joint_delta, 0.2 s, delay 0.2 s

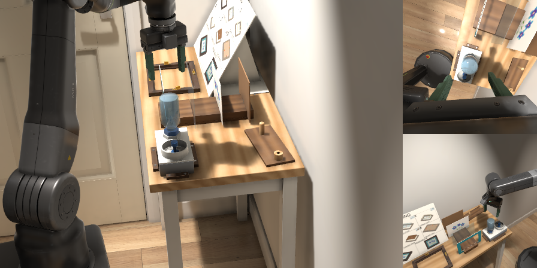R joints -56 33 69 0 79 133, 415 406 242, 0 -1 -100, 97 23 0, 76. Torso joints 420. Base. Camera 114 -1154 989, 21 83 -51, 96 -27 -5

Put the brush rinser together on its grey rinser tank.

done
